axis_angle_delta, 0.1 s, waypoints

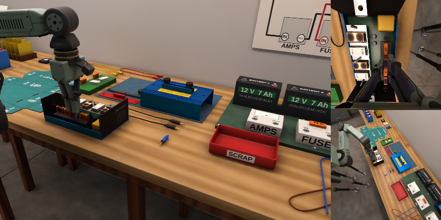R 497 0 870, 0 0 -100, -100 0 0, 8. Base. Camera 9 -541 1209, 80 39 -45, 45 -89 3

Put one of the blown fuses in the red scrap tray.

position: 0.0 -0.1 1.8; rotation: -0.99 -0.11 0.00 0.8; gripper: 0.0
base: 0.0 -0.1 0.0
